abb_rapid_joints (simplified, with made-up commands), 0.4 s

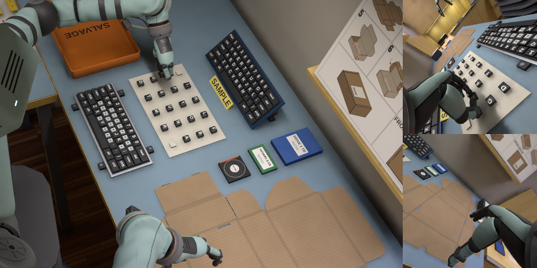R joints 71 96 -37 139 -131 92 -140, 445 -259 203, 0 0 -100, 100 0 0, 81, tips 13 -10 103, 18 89 104, 3 90 105. L joints 46 65 -20 77 133 -100 -39, 542 363 38, 1 1 -100, -18 98 1, 5, tips 14 -25 90, 15 -50 92, 5 -36 57. Torso joints 161. Base. Camera 238 -795 1393, 21 56 -80, 96 -26 7
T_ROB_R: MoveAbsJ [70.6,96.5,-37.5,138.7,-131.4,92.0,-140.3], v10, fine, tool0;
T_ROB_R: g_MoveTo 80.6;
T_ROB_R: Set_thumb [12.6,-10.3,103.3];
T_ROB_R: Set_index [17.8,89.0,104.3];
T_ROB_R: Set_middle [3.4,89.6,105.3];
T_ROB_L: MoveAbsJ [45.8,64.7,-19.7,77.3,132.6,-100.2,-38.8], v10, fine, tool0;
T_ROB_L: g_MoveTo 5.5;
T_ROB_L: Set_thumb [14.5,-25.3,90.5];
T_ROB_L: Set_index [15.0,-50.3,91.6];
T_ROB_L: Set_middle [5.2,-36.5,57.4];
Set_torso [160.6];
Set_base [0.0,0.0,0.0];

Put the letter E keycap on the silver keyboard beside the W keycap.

T_ROB_R: MoveAbsJ [70.6,96.3,-37.6,138.6,-131.5,92.1,-140.4], v10, fine, tool0;
T_ROB_L: MoveAbsJ [28.1,72.2,-12.5,102.8,130.1,-88.1,-32.7], v300, fine, tool0;
T_ROB_L: g_MoveTo 0.0;
T_ROB_L: Set_thumb [14.6,-28.4,88.7];
T_ROB_L: Set_index [14.9,-47.5,90.4];
T_ROB_L: Set_middle [5.1,-36.5,57.3];
Set_base [0.0,-0.1,0.0];
